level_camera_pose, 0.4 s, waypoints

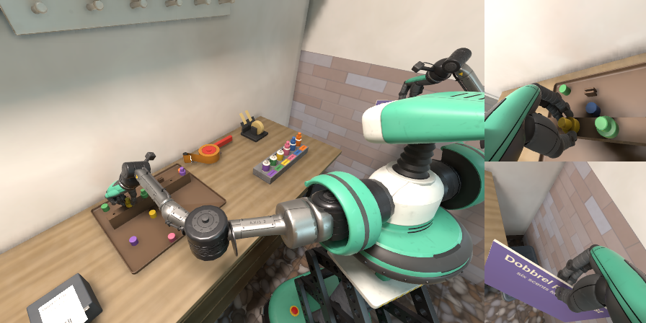R 681 375 855, 0 100 0, -1 0 100, 0, tips 16 39 124, 25 52 125, 6 53 125, -10 43 56, -22 42 51. L -417 637 533, -1 100 -1, 98 0 -22, 17, tips 15 -30 124, 24 -64 125, 5 -62 125, -9 -40 58, -21 -39 53. Base. Camera 717, 1 63 77, 100 -2 0
R670594464500600500499500600000t500500500i500500500m500500500r500500500l500500500 L396659383499600499598500478017t500500500i500500500m500500500r500500500l500500500 B500500500

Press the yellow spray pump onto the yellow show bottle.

Rt503519493i497490496m499492496r500499500 L396649383499600499598500478003t502480493i498512496m500510496r499497498l500498498
